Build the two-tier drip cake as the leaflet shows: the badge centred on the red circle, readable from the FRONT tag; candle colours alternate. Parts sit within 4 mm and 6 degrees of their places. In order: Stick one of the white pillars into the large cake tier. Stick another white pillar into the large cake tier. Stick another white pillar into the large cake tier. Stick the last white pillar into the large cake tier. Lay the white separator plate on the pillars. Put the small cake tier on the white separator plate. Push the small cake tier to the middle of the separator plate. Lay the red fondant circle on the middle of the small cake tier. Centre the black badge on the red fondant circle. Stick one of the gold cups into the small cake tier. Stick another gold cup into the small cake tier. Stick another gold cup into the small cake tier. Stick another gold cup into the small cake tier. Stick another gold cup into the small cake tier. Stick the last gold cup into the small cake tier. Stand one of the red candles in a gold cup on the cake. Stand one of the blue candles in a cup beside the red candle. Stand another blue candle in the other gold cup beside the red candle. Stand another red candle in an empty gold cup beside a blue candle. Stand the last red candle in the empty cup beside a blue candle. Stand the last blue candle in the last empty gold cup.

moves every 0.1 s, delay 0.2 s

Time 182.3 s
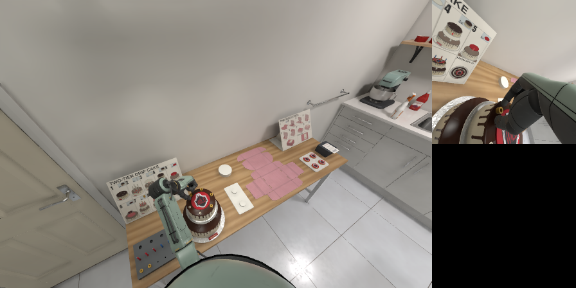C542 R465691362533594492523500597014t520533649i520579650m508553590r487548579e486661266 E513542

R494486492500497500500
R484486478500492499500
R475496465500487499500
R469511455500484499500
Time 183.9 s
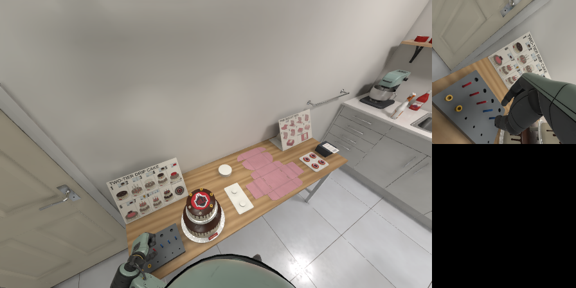C542 R420723299529593521440500580014t520533649i520579650m508553590r487548580e506666239 E513542

R489536483498493502500
R495525493
R499514499
R500506500
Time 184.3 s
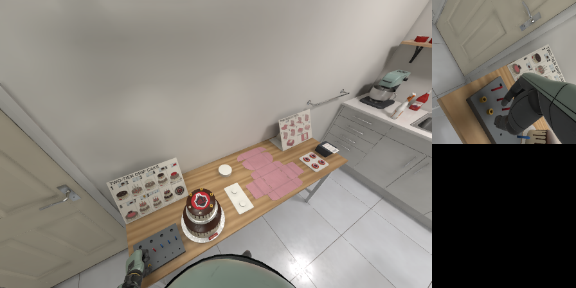C542 R414737291525594524431500573014t520533649i520579650m508553590r487548580e506666239 E513542

R500501500500500500500
R501500500
hold
R500503500t500503500i501496500
R500508500t500505500i501494500
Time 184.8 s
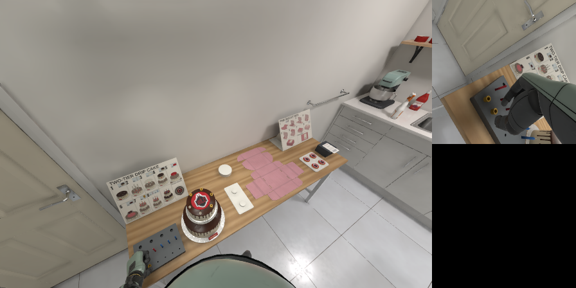C542 R414739292525594524431500573014t520533649i520579650m508553590r487548580e506666239 E513542

R500511500
R500512501t500504500i500494500
R500509501t500504500
R500504500t500504500
